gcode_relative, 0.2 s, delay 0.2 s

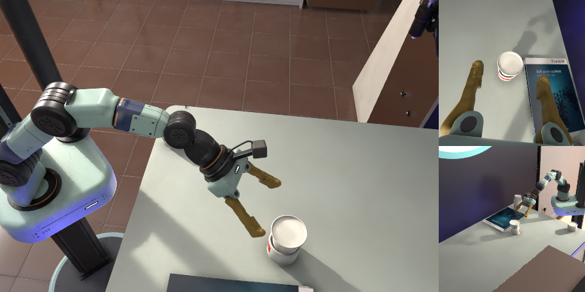R 443 345 162, 62 39 -68, 53 -85 0, 100. Camera 668 62 756, -51 39 -77, 61 79 0

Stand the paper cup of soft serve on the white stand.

M2
